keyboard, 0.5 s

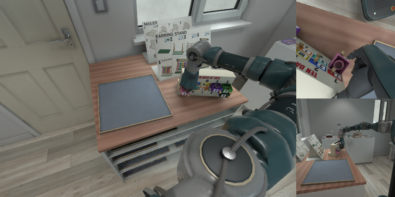R 214 465 541, 5 69 73, -4 73 -68, 67, tips 15 -9 124, 15 102 125, 7 44 74, -10 40 66, -22 39 59. Base. Head -50 48. Camera 1421, 0 74 67, 100 0 0

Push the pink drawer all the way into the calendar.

> f7 w1 i1 e1
